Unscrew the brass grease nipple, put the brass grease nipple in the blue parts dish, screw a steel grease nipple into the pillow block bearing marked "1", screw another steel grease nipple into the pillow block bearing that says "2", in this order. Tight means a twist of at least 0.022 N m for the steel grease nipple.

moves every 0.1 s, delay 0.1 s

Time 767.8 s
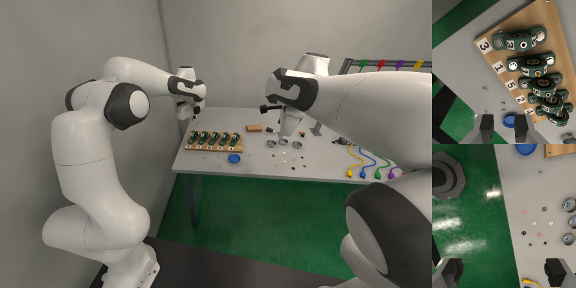C539 R567598396490599512527491596080e563538271 L465628466503600500558498582020e428548354

L518515520501544501500
L518517520501544501500
L517520519501543501500
L515524515500533501500
L508527508500519501500
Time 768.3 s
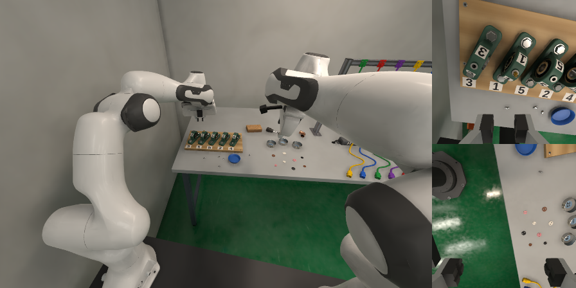C539 R567598396490599512527492596080e563538270 L476638477500600500600500503020e430562367

L503521503500508500500
L501509501
L500501501
hold
hold
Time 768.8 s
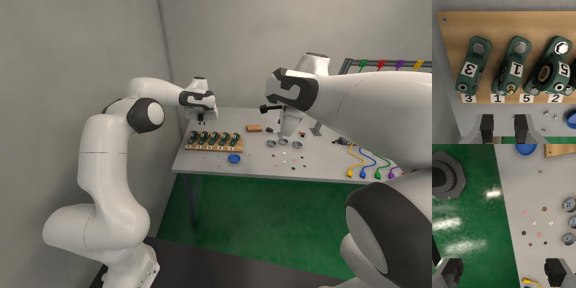C539 R567598396490599511527492596080e563538271 L478645479500600499600500491020e431568371

hold
L503511499
L507522498
L507527497
L504522499501500500500
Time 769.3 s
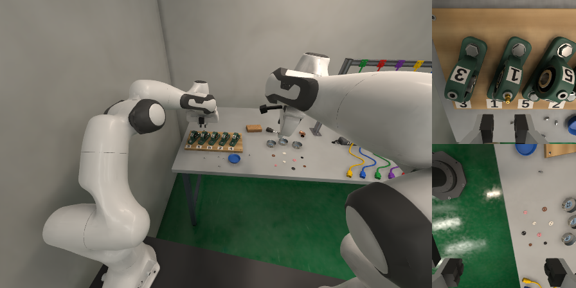C539 R567598396490599511527492596080e563538270 L479652478500600499600500492020e432569372

L502516499
L501512499
L500505500
hold
hold
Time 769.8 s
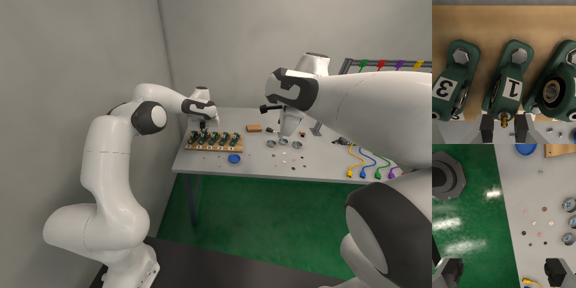C539 R567598396490599511527492596080e563538271 L480658478500600500600500492020e432572373

hold
L500500500500500500486
hold
hold
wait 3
L500500500500496500497
